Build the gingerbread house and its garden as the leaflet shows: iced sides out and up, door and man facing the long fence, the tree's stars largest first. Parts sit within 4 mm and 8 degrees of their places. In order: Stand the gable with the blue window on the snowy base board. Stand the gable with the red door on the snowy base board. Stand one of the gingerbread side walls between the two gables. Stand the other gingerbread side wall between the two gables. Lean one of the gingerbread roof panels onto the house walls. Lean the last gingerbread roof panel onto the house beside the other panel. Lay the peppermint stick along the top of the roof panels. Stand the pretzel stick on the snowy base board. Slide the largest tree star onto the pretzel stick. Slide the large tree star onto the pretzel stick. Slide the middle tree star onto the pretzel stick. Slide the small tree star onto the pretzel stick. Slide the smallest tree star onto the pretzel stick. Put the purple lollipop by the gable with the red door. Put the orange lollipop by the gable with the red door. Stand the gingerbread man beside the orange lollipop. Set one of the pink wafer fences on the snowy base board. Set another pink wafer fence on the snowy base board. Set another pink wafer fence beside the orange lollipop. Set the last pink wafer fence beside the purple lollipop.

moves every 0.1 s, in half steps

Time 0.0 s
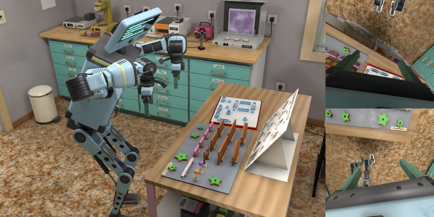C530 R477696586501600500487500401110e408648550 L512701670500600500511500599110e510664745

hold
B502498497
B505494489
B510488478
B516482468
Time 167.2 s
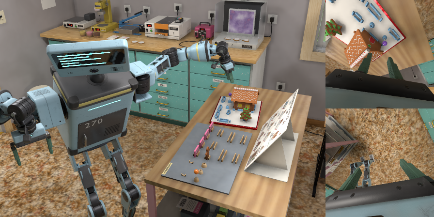C530 R369696497500600499417500445110e297648526 L595714703529596499481506598044e504678712

L473444424e496484500
L466470410501502502500e498494501
L463490403
L464502400500502500500
L463512399
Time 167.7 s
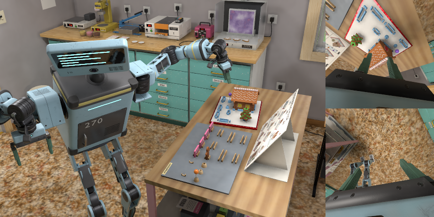C530 R369696497500600499416500445110e297648526 L586706679529596500482505598044e504675712

L461516399501502502500e519502488
L462518401e524506486
L464518400e529504482
L462516401499502503500e536504477
L462516401e542504470
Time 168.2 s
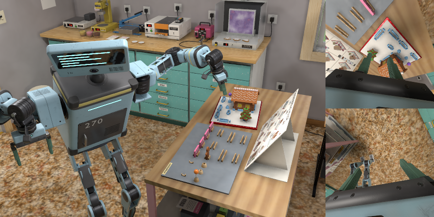C530 R369696497500600499417500445110e297648526 L575711651528596501483504599044e511676707

L464516400e548508463
L462518401501502502500
L462516401
L463518403500502500500
L464516402
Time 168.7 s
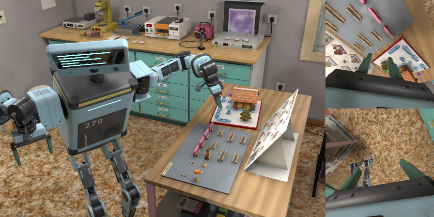C530 R369696497500600499417500445110e297648526 L565715624527596501485503599044e526678694

L462516401501502502500
L462516401
L462516401501502502500
L462516401
L463518403500502500500e537524401
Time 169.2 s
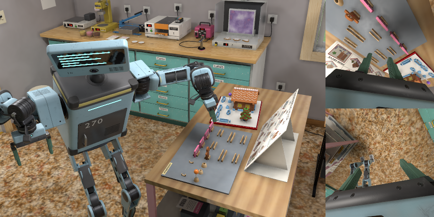C530 R369696497500600499417500445110e297648526 L554719596526596502486502599044e541687670

L464516402500502500500
L462514401
L462518401501502502500e515512399
L462518401e508492404
L462514401500502500500e503476406
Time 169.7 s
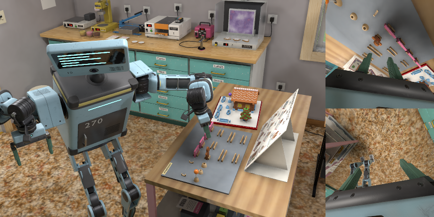C530 R369696497500600499417500445110e297648526 L544724569525597502487501599044e546689641

L463516403e496474405
L463516403501502502500e489476403
L463516403e481484402
L463514405498502501500
L465514409498502501500
